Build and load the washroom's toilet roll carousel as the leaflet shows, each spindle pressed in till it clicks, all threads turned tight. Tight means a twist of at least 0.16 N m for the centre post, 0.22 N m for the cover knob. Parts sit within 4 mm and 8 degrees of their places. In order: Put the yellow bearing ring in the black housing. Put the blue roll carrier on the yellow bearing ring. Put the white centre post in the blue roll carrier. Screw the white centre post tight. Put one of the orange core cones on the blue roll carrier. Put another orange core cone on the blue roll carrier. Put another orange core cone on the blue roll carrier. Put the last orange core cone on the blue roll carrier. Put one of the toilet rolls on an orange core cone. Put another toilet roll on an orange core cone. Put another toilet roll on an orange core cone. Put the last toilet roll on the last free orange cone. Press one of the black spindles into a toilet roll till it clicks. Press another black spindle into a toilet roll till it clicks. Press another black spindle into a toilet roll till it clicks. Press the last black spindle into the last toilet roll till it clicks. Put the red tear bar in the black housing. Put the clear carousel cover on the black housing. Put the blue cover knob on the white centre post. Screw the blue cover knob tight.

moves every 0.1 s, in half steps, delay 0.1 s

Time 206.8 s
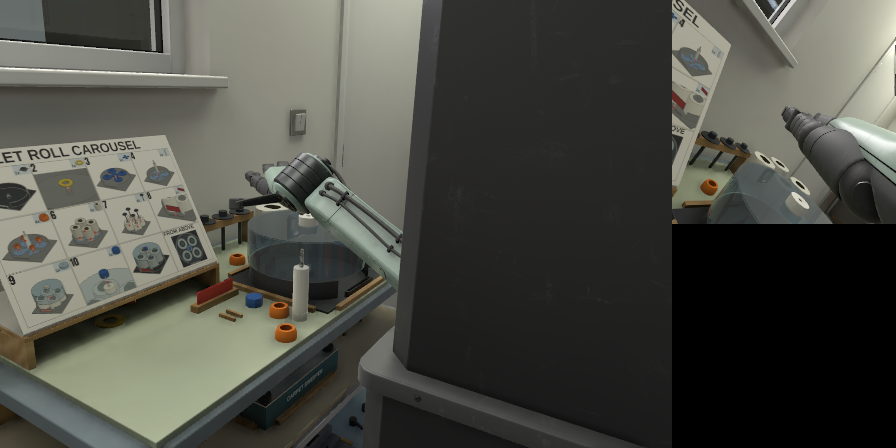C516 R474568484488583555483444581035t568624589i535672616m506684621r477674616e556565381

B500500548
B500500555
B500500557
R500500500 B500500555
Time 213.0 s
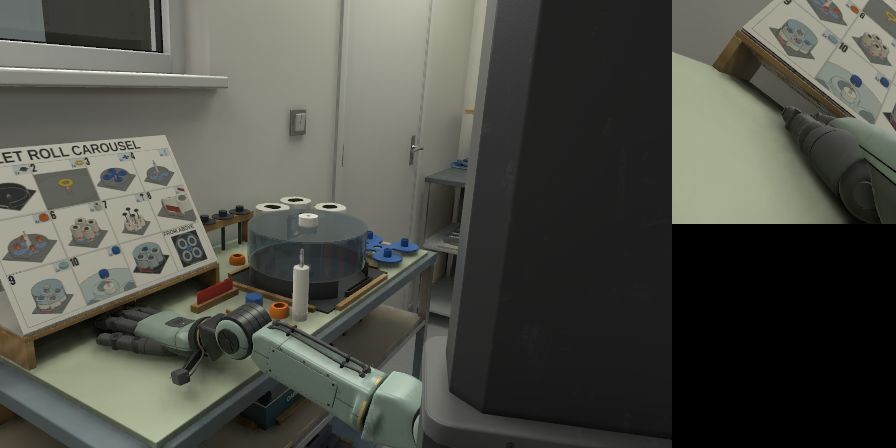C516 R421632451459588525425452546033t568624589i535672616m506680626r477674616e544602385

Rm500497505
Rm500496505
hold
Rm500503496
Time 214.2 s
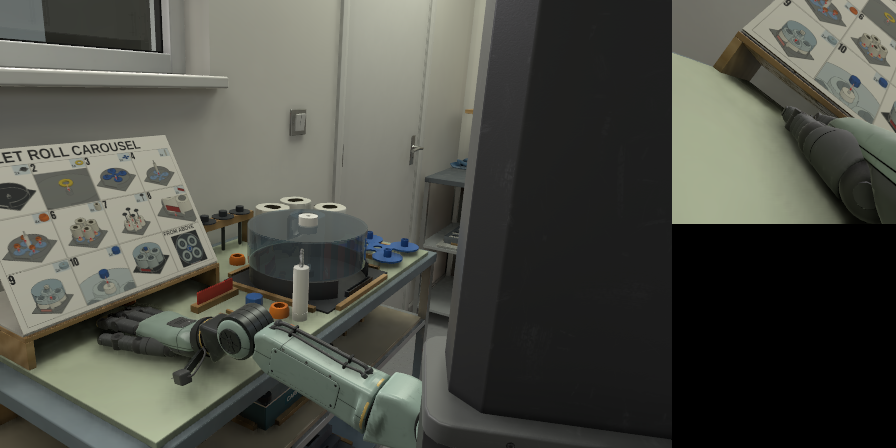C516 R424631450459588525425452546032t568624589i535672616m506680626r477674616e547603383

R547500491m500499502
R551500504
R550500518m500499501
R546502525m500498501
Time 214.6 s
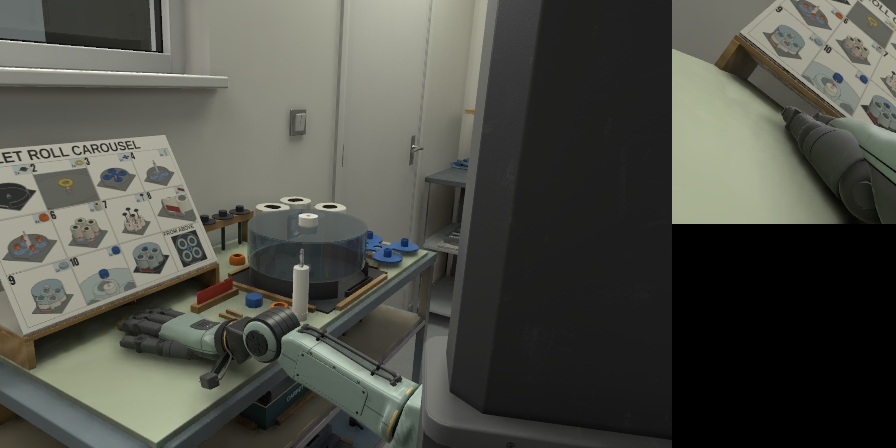C516 R435631450459588525425452546032t568624589i535672616m506679627r477674616e555604379

R545502526500500500500m500499500
R543500525m500498501
R538502522
R528498516m499500501
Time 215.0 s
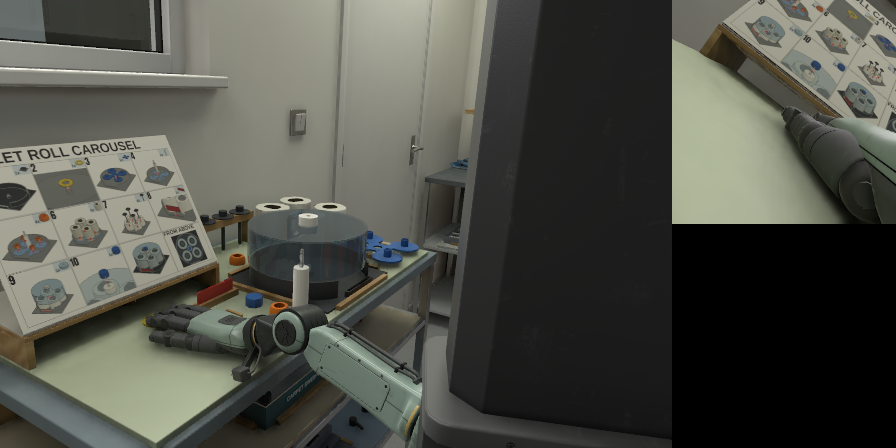C516 R444631456458588525425452545032t568624589i535672616m506678627r477674616e559604377

R516490509
R505480503
R502470501m500501499
R500472500
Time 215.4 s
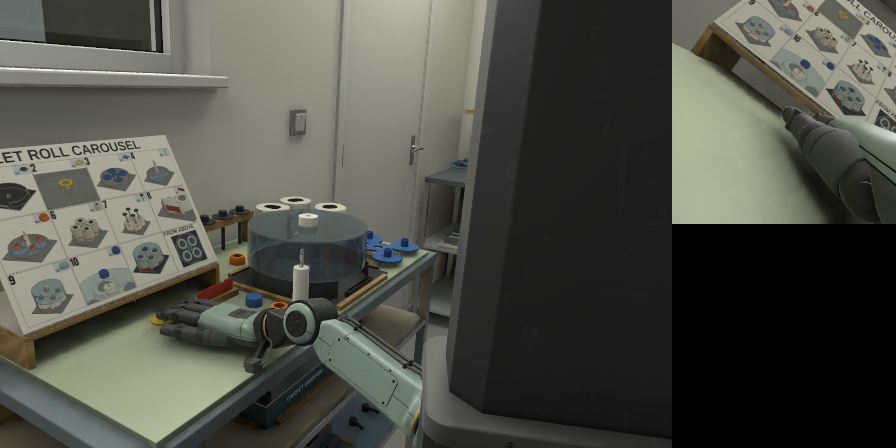C516 R446627457459588525425452545032t568624589i535672616m505678628r477674616e559604377

hold
hold
R499500502
hold
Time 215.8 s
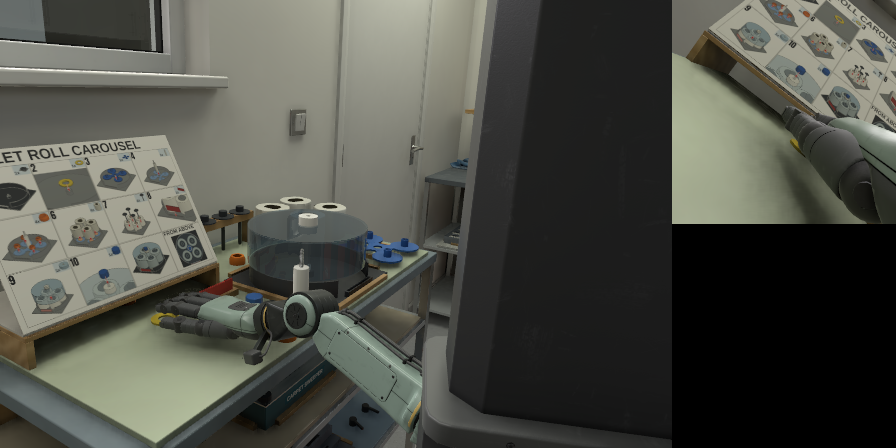C516 R446625457459588525425452546032t568624589i535672616m505679627r477674616e559604377

hold
R500468500
R500432500
R499410497
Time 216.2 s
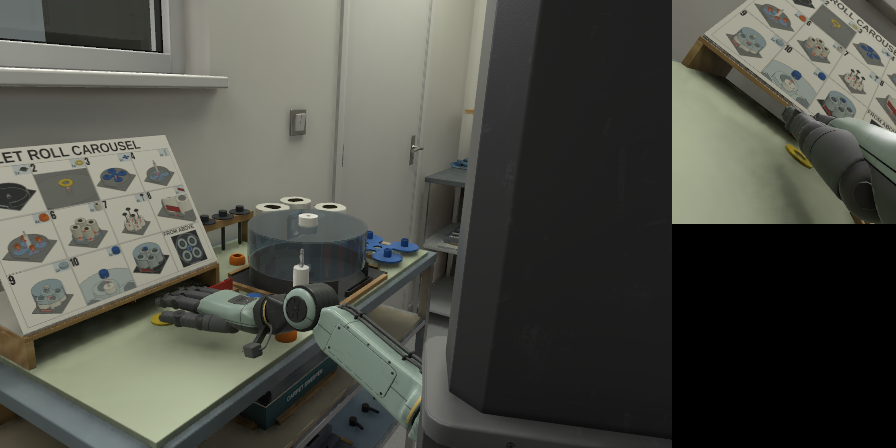C516 R446618457459588525425452545032t568624589i535672616m505679627r477674616e558604378

R497404494500502500500
R487414483500508500500
R476434470498516499500
R467466457498522499500
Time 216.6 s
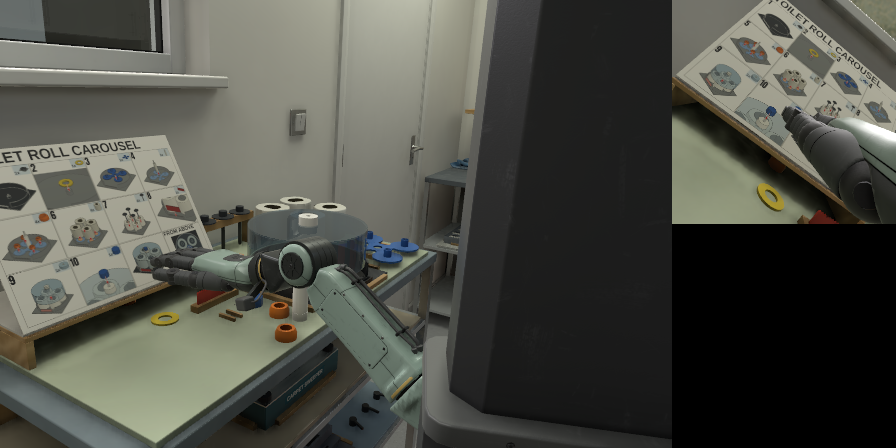C516 R444600453461588527428452551032t568624589i535672616m505679626r477674616e552603381

R462490450500524500500
R462502450501524498500
R466502455501522498500
R475502464502518501500
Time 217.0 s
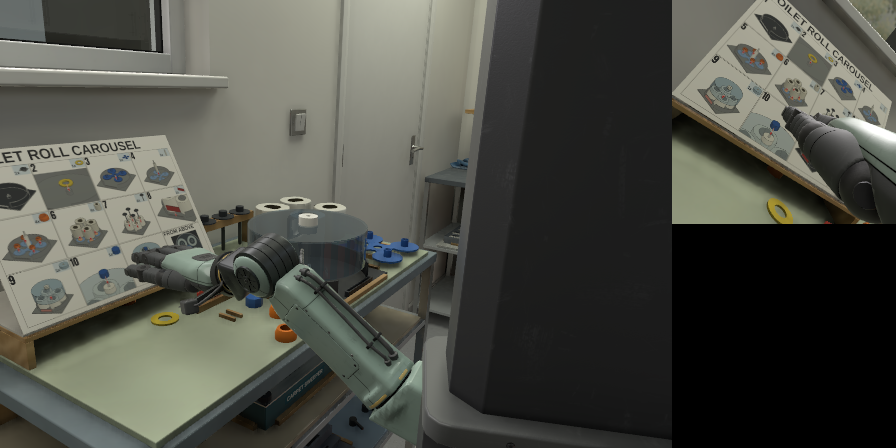C516 R437599444466588533437453562032t568624589i535672616m505679626r477674616e549603381

R487502483
R498500496
hold
hold
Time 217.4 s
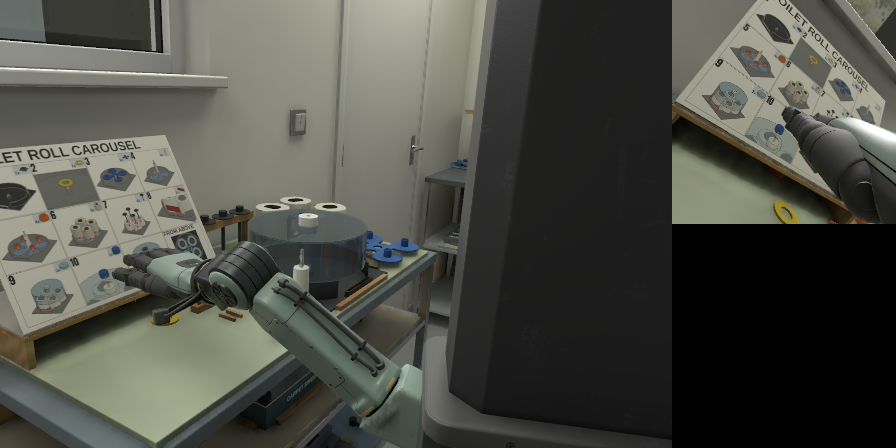C516 R434599441468588536442452565032t568624589i535672616m505679626r477674616e547603380

Rm501504495
hold
hold
Rm500501499
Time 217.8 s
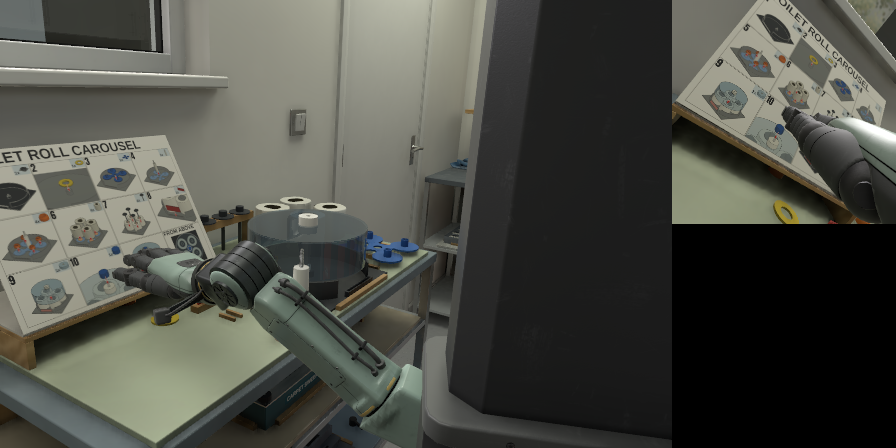C516 R434599441468588536441452565034t568624589i535672616m506683622r477674616e547603380

hold
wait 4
R493526496500502500500
R484556491500506500500
R480578486500510500500
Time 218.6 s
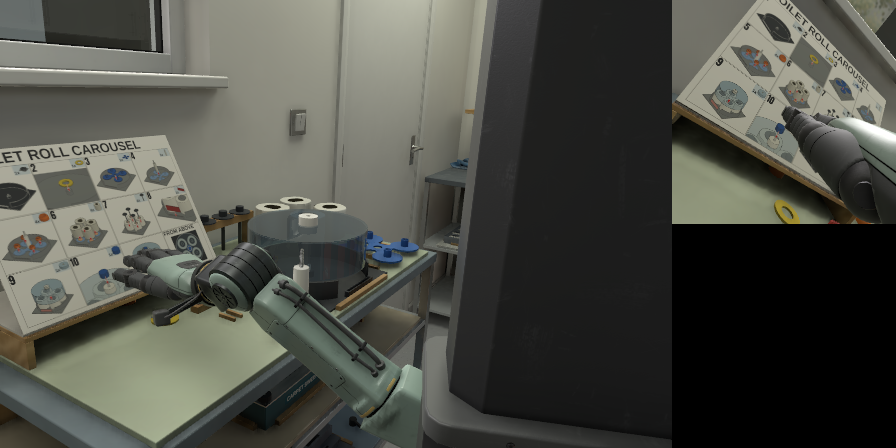C516 R433603440468588536442452566034t568624589i535672616m506684622r477674616e547603380

R477590484500510500500
R475590483500508500500
R478584487500508500500
R483566490500508500500
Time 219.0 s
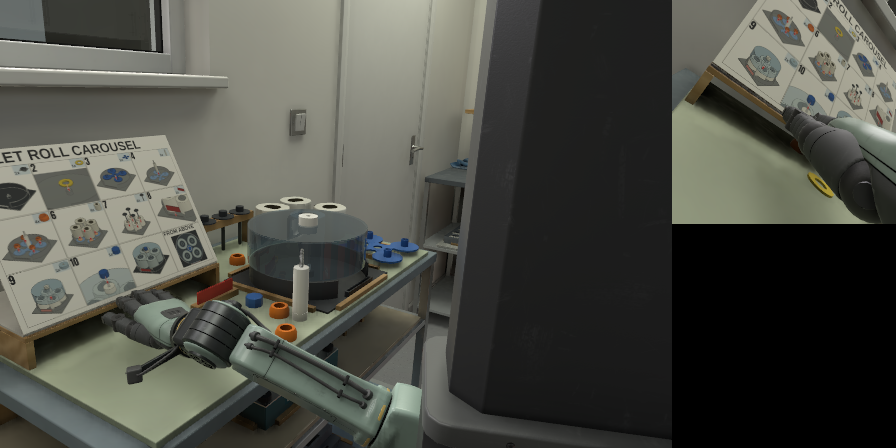C516 R428622437471588538447452570034t568624589i535672616m506684622r477674616e546603379

R486546492
R485526503500502500500
R479512516
R465504533
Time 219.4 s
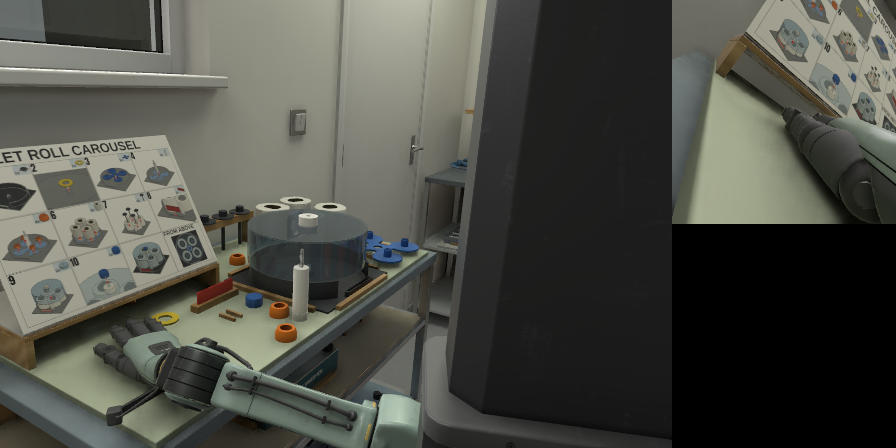C516 R424631437473588539450452572034t568624589i535672616m506683622r477674616e543602379

R453500544
R447498550
R446498552
R445500551501500503500
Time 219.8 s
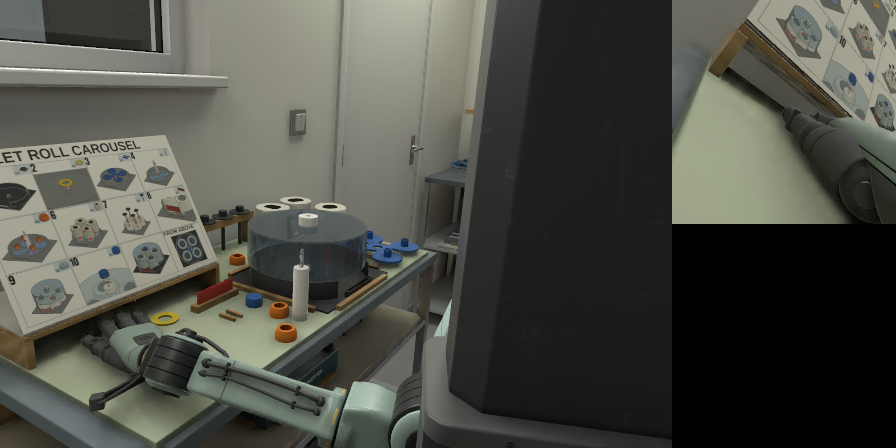C516 R414632447473588539449452572034t568624589i535672616m506683622r477674616e530599384

R446500549502500504500
R446500552
R447500550503500502500
R452500546
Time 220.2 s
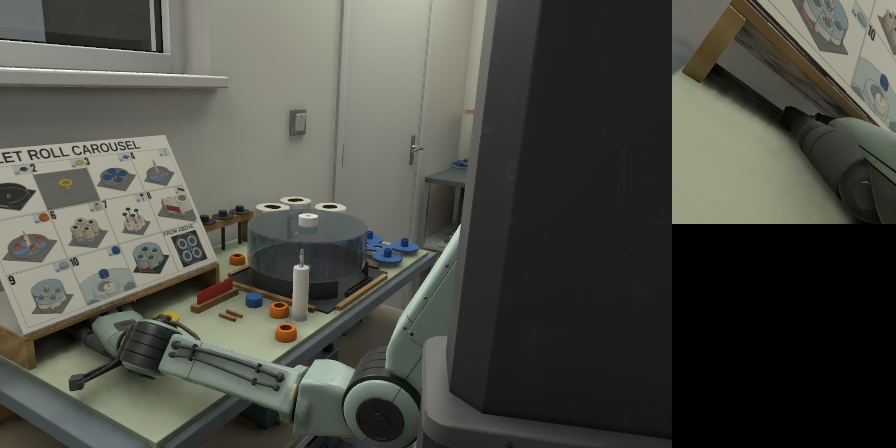C516 R401632458472587540450451571034t568624589i535672616m506683622r477674616e517593390

R461500540
R477500528
R494500518t501500500
R504500509500506500500
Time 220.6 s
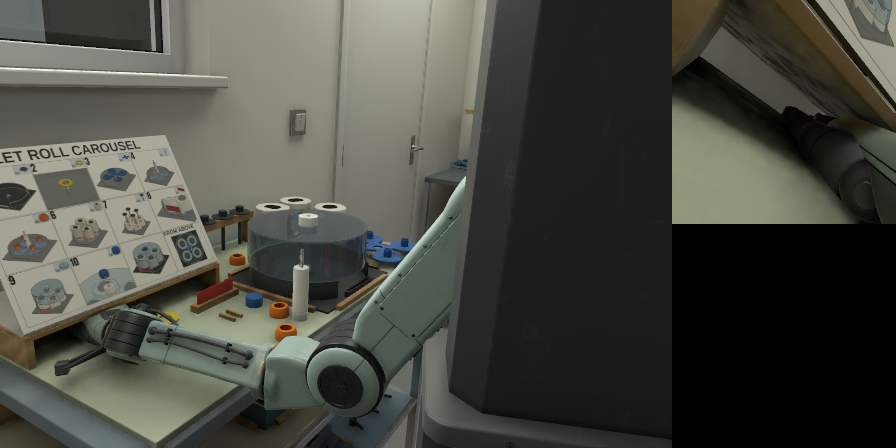C516 R394632466472587541450450571034t568624589i535672616m506683622r477674616e510589394

R505500503500512500500
R504500498502516501500
R502502497502516501500t501499500
R501500498500514500500t500499500
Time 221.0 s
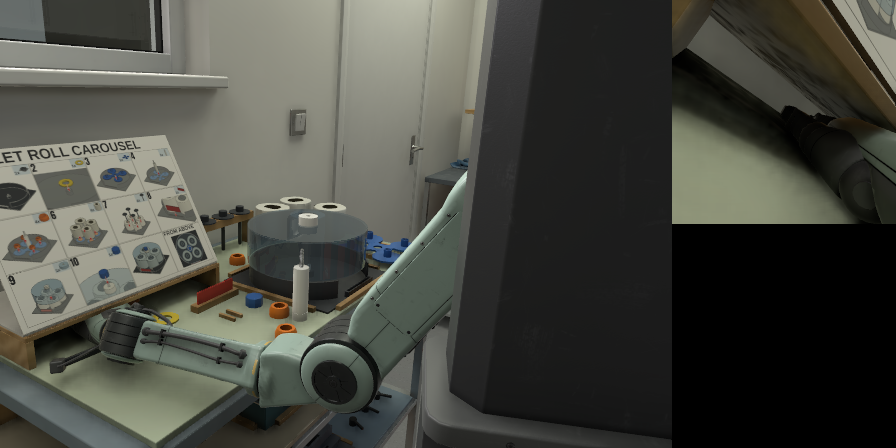C516 R395632467475587543458450575035t569624589i535672616m506683622r477674616e507587394

R503500499500514500500t499500501
R501502503501516498500
R500502504501516498500
R501500505500516500500
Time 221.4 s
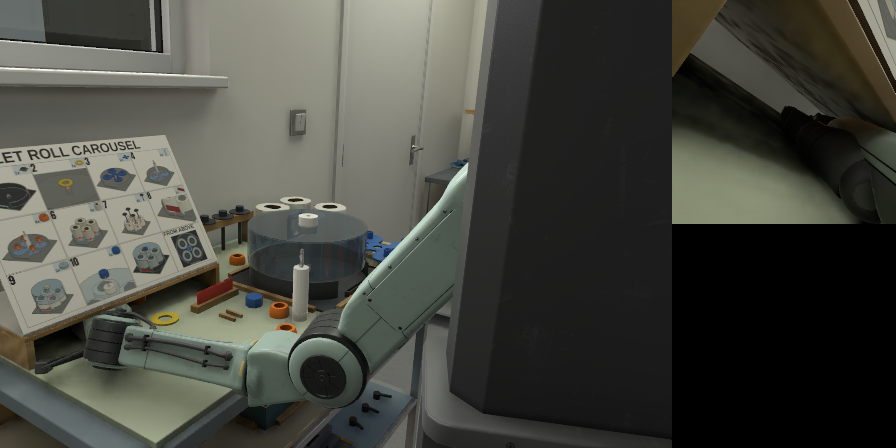C516 R396632467480587546467450580035t569624589i535672616m506683622r477674616e502584393

R502500508500516500500t501500500
R506500513501514498500
R514500515501514498500t502500499
R522500518500514500500t499501499
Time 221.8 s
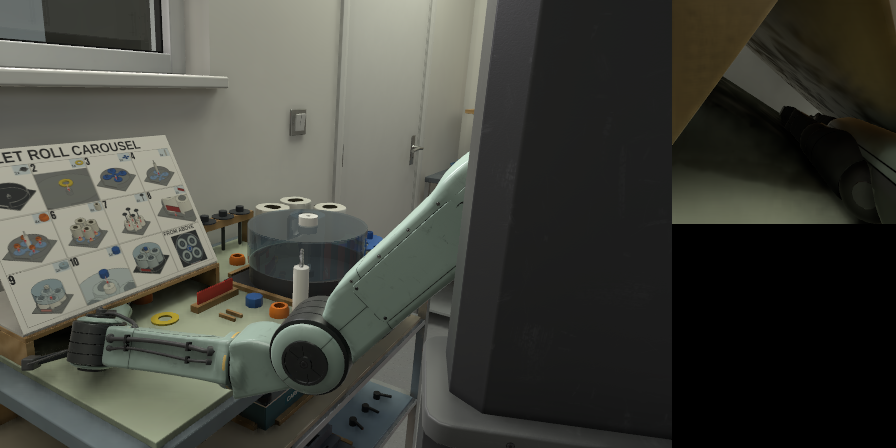C516 R397632469486587548476450583036t571623589i535672616m506683622r477674616e498581394

R527502518500514500500
R523500516500514500500t499500500
R515500514501514498500t499500500
R511502513501514498500t498500500
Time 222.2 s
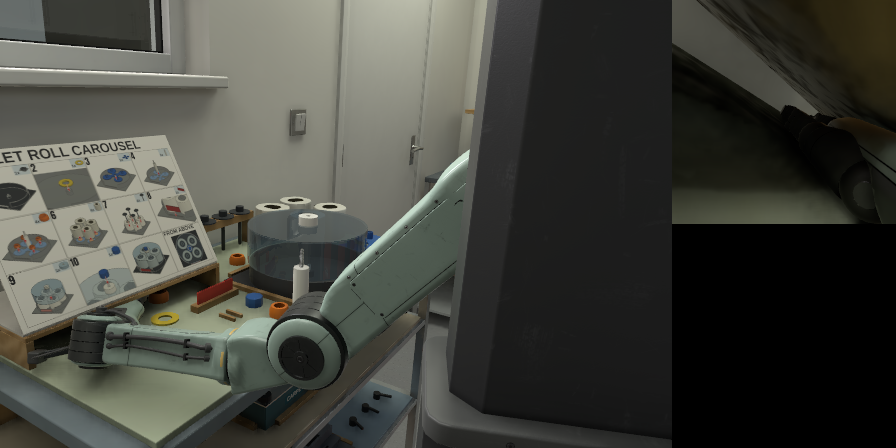C516 R403632473491587549485450585035t570624589i535672616m506683622r477674616e497579395

R511500513500516500500
R519500516501518498500t498500500
R525502517499518497500
R531502514499516497500t500500501
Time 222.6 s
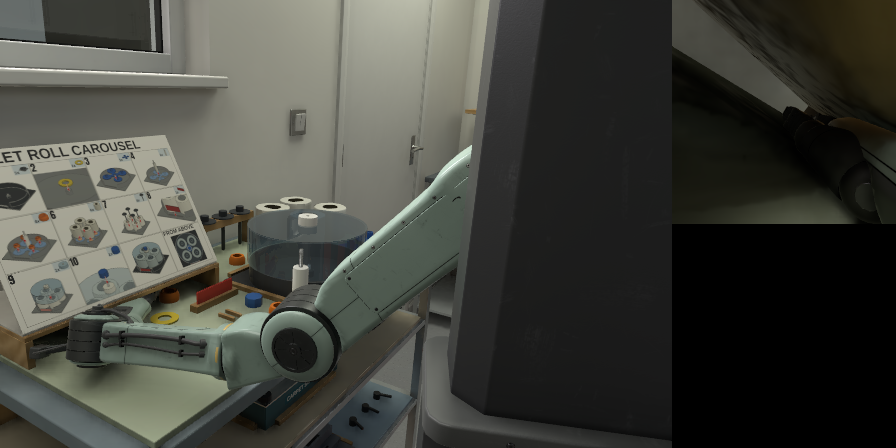C516 R406632475495586550494450586035t567624588i535672616m506683622r477674616e496578396

R537500508499512497500
R542500504499508497500t499501500
R546500501
R541500501t500501500
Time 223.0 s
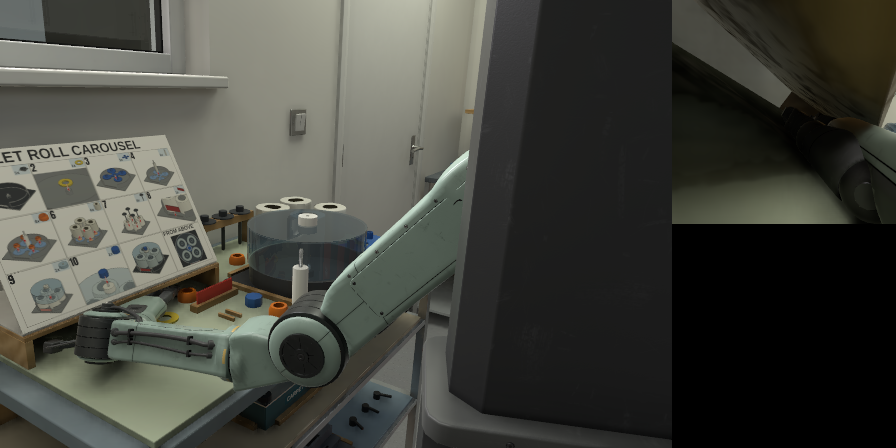C516 R415632477499587550499450587034t567625589i535672616m506683622r477674616e502583395

R533500499
R516500496t501500500
R502500489t496501500
R499500467498500499500t494502500
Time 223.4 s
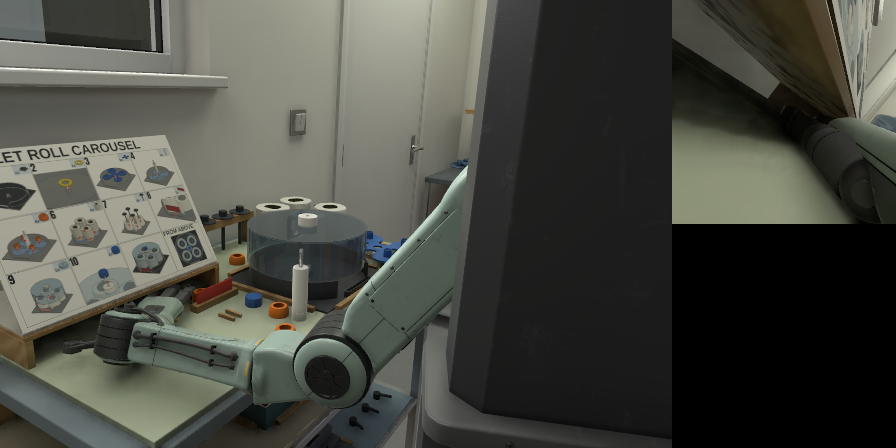C516 R420632477500587550499450587035t570624589i535672616m506683622r479674616e506587394

R498498443496500500500t495502500
R500498428t498501500
R502498418t499500500r499499501
R501500415t501499500
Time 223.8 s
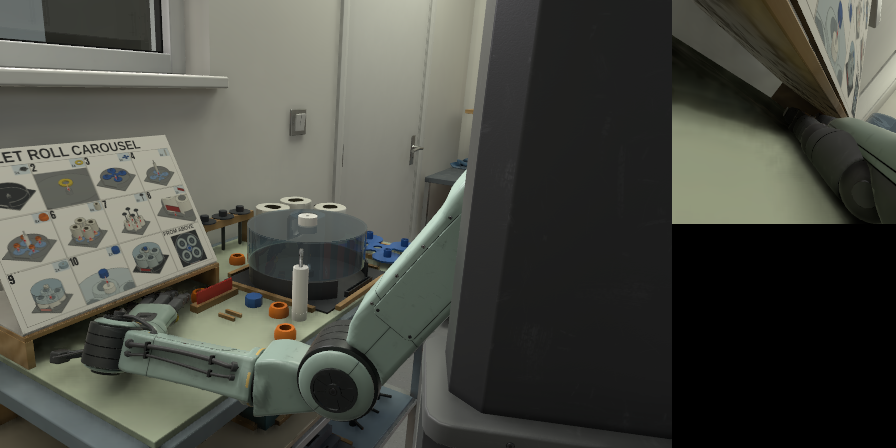C516 R420632463500588548499452588034t566625589i535672616m506683622r477674616e509589387

R499500418t503499500
R500500428t503499500
R500498440
R501494459
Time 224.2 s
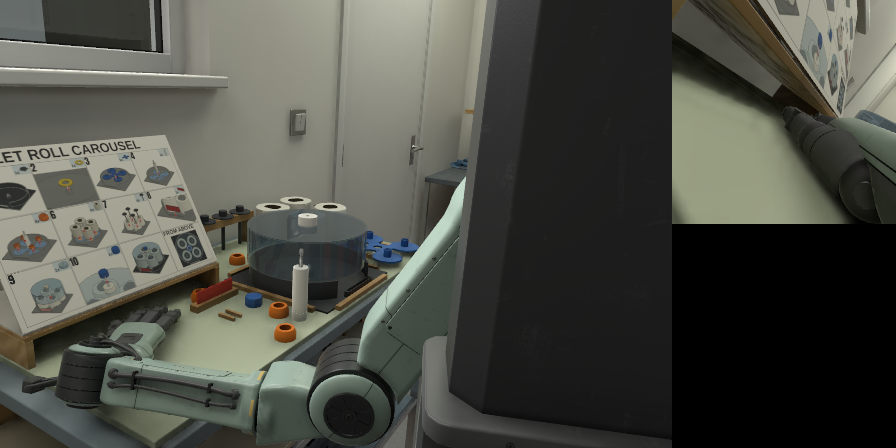C516 R420631446499588548499452588035t569624589i535672616m506683622r477673617e511591381

R500488479
R500474493
R499464497
R500474500
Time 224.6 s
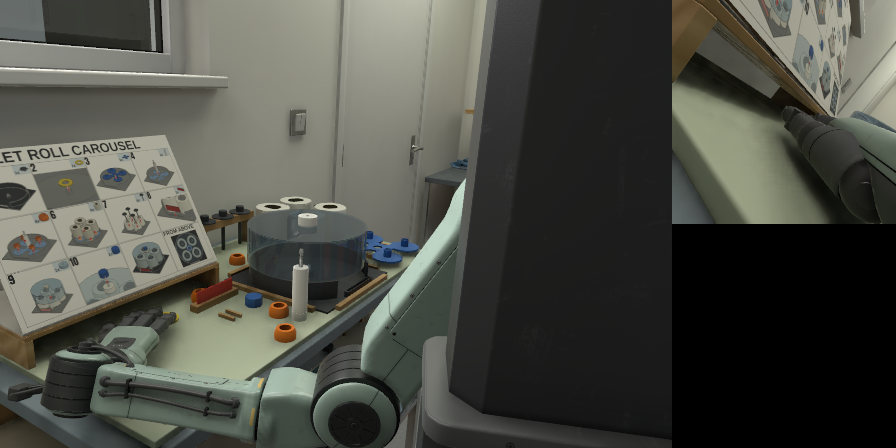C516 R420627442500588548499452588035t569624589i535672616m506683622r477673617e511591380

hold
hold
hold
R500476500
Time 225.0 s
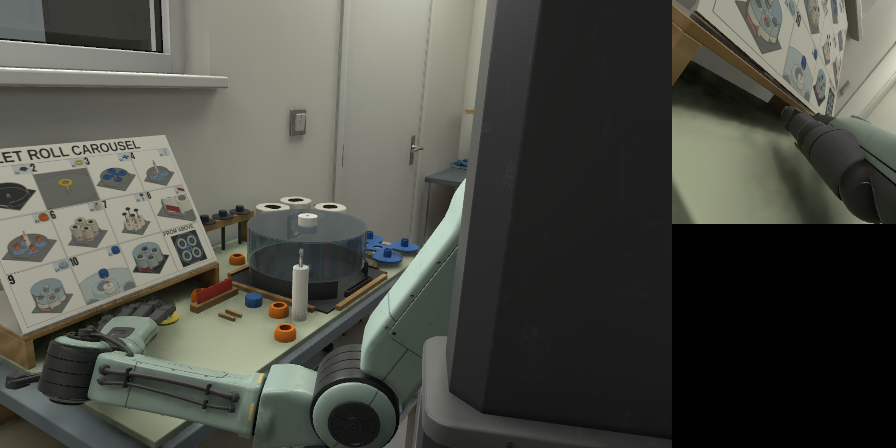C516 R420625442500588548499452588035t569624589i535672616m506683622r477673617e511591380

R500450500
R502432501
R502424501
R500422500
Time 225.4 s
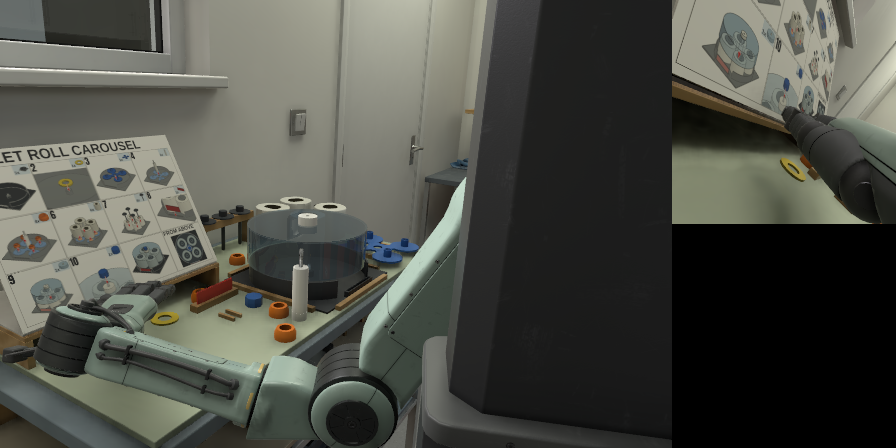C516 R421611442499588548499452588035t569624589i535672616m506683622r477673617e510591380

R500428500
R500438500
R500452500
R500474500
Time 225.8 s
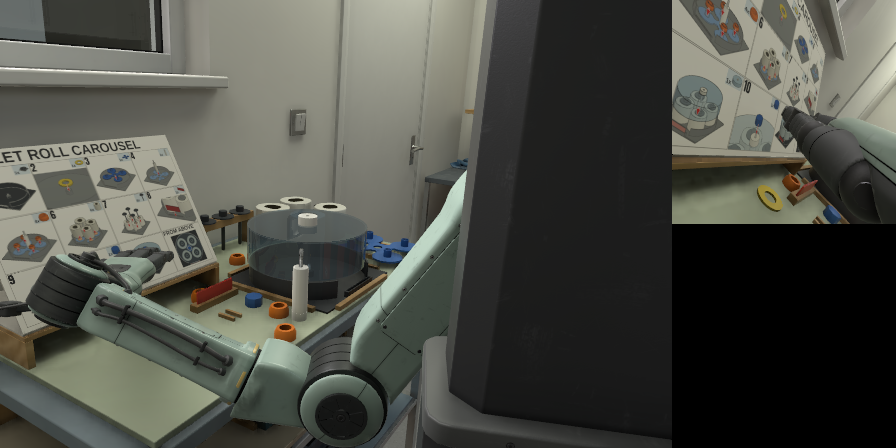C516 R421597442500588548499452588035t569624589i535672616m506683622r477673617e507589380

hold
hold
hold
R500498500
R500488500e499490502
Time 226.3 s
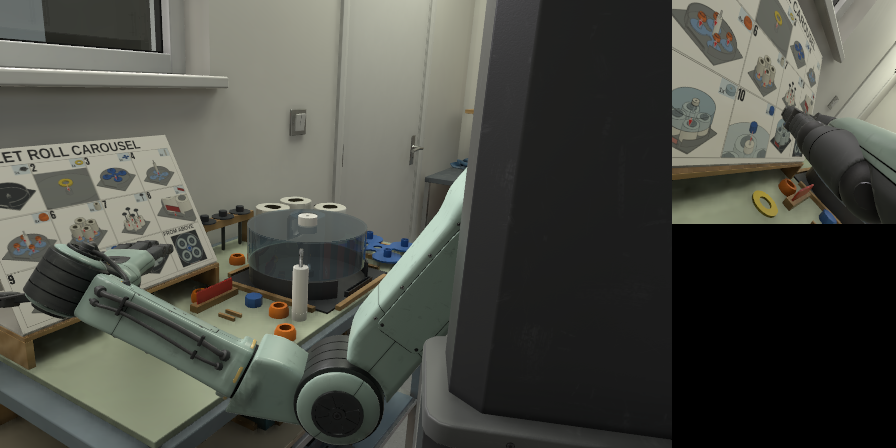C516 R420596442500588548499452588035t569624589i535672616m506683622r477673617e506588380

R502474501e499474502
R502462501e500462500
R500462500e500460500
R500472500e500470500
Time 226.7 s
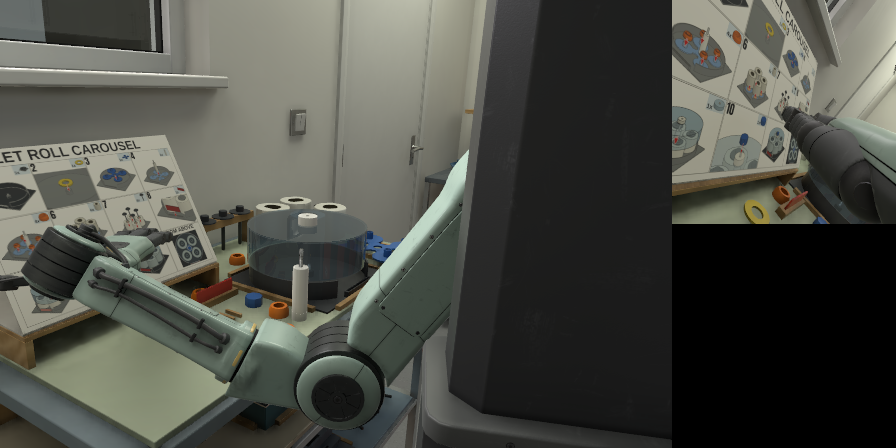C516 R420589442500588548499452588035t569624589i535672616m506683622r477673617e506581381

hold
hold
hold
hold
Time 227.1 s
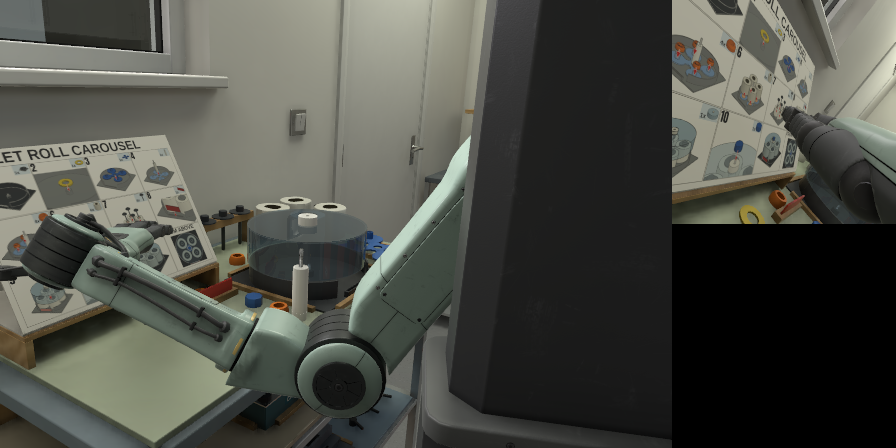C516 R420587442500588548499452588035t569624589i535672616m506683622r477673617e506580381

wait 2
Rt512492505i497494507m499491509r500499501
Rt526463523i492481518m499445529r501471521
Rt517428545i488465527m500391510r505417523
Rt478402553i489464524m502387463r508385483
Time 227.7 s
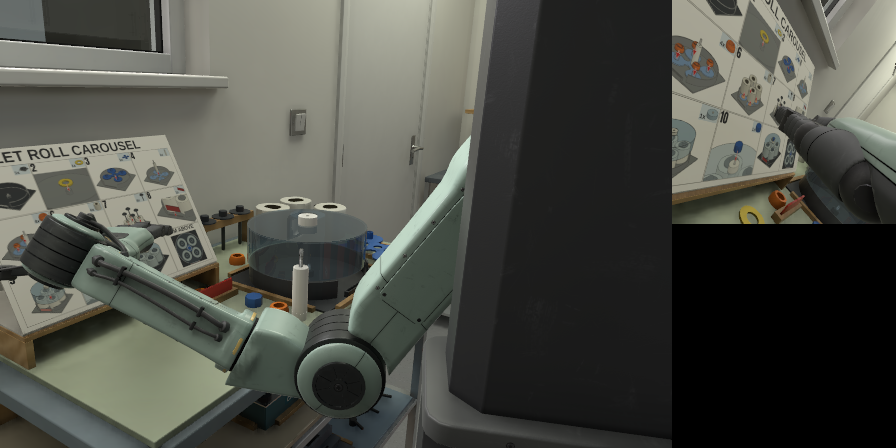C516 R420587442500588548499452588032t588603603i529659629m505647646r478655632e506580381

Rt434400537i493477513m503430440r508411443
Ri497485506r504461443
Rt459468500
Rt484487497r500500492
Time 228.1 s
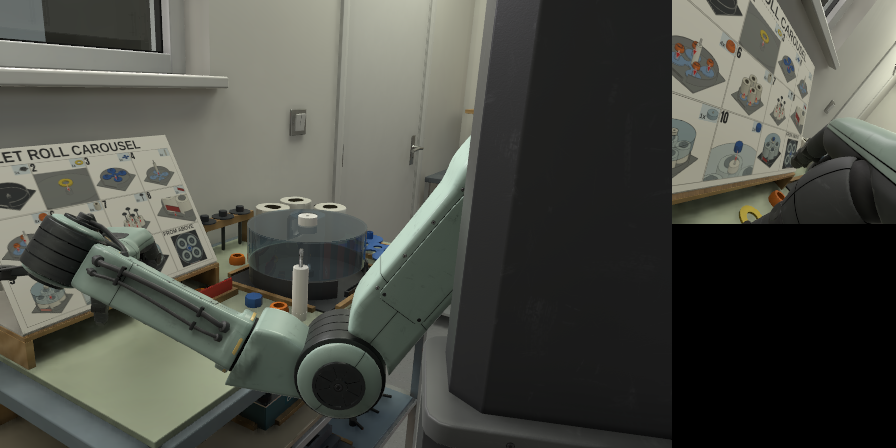C516 R420587442500588548499452588076t531495650i520627648m508552591r487548584e506580381

Rt492494498m500500499
hold
Rr500500499
R505498507497498501500t499502501i500491502
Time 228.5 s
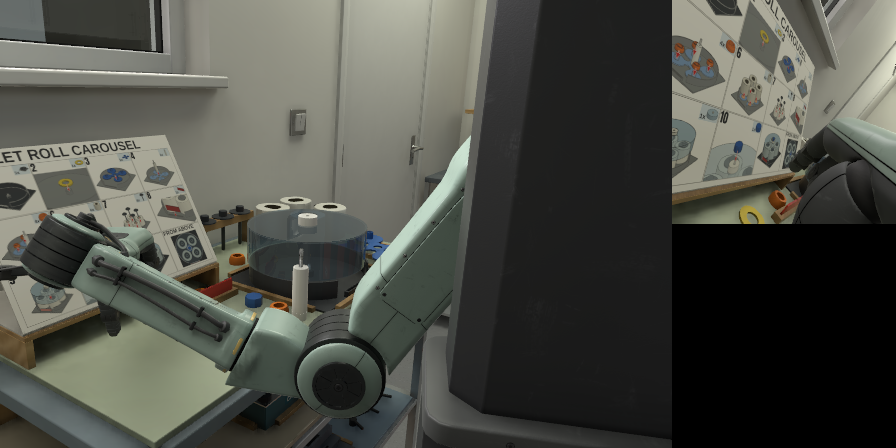C516 R420587442500588548499452588083t520487648i520625648m508552590r486548580e506580381

R522492529496492500500t500506501i500488502
R542488555491486499500t500509501i500487501
R555484572488482500500t500511501i500489500
R561482582488480500500t500509501i500490500
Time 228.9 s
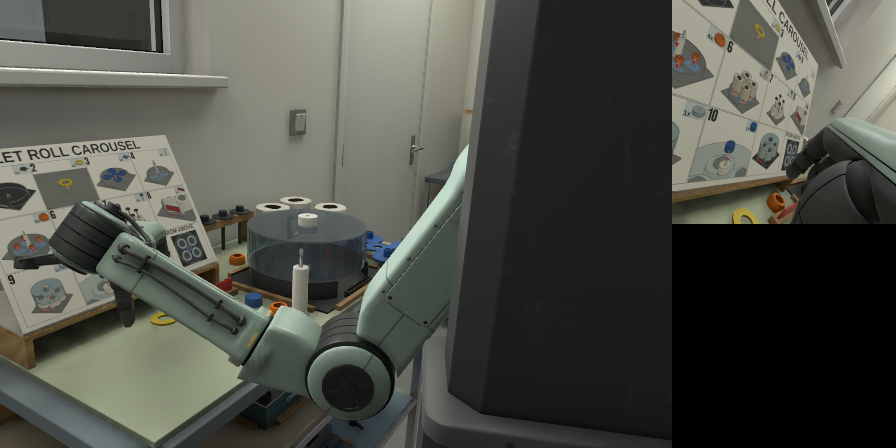C516 R426586450496590543492457590069t520493649i520611650m508552590r486548580e514584386

R563482583489480498500t500506499i500490500
R561482582488480497500t500505498i500489500
R561482582488480497500t500507499i500495500
R562482585489478498500t500509500i500495500
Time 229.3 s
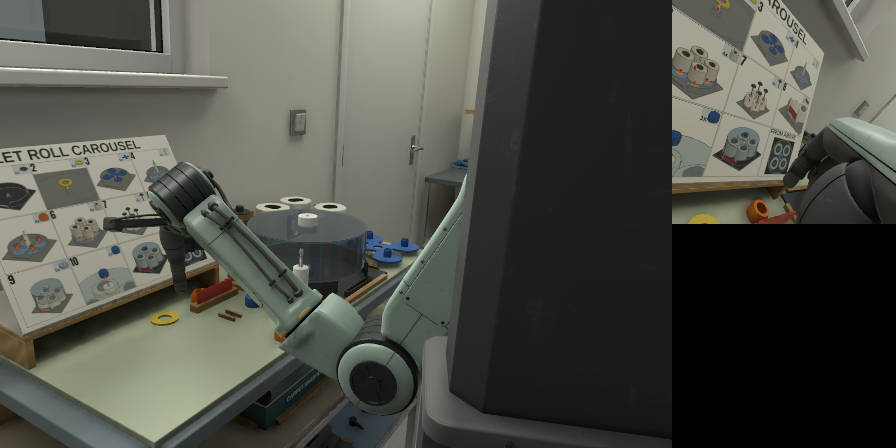C516 R440582468492594533477466591052t520504649i520598650m508552590r486548580e522586395

R562482585490478497500t500510500i500497500
R561480582489480496500t500511500i500497500
R559480581489480496500t500505500i500493500m500500499
R560482584490480494500t500499500i500499500m501500500
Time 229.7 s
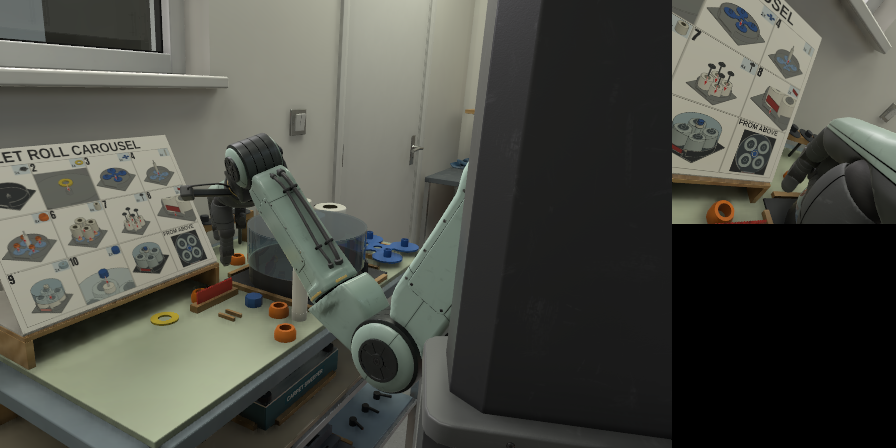C516 R454578486490597523461475589038t520516649i520594650m508552590r486548580e526584407

R560482584490480494500t500501500m500501500
R560482584490478494500t500503500m500500501
R560484584490478494500t500503500
R561486582490480494500
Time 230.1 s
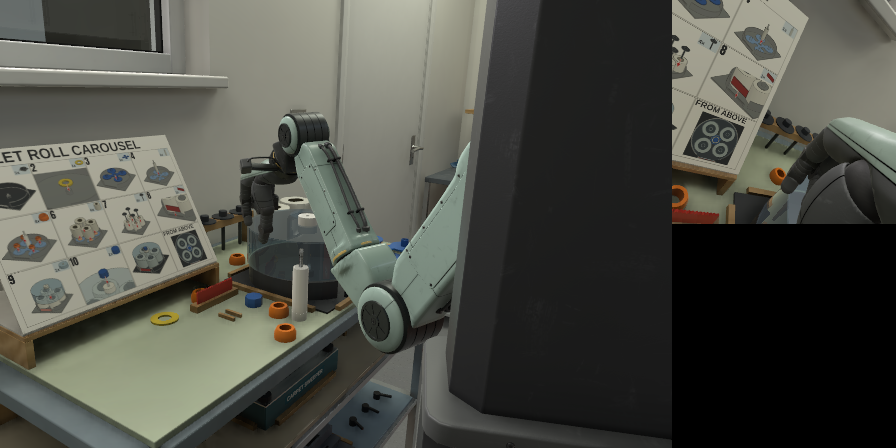C516 R467574505492599513445485582037t520518649i520593650m508553590r486548580e529578424

R560488584490480494500
R558490583491480492500
R555492576491480492500
R550492569492482493500
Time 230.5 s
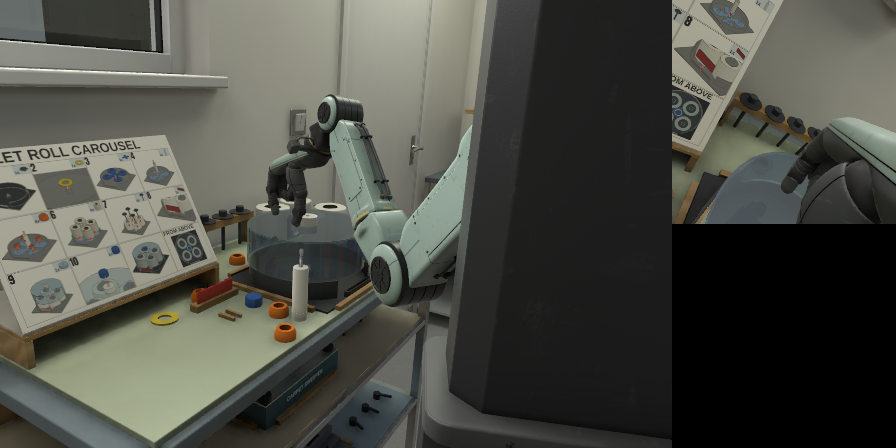C516 R481572523496600503432495573036t520518649i520593650m508552590r486548580e534567441

R541492556496486495500
R530494540498490496500
R514498520499496497500
hold
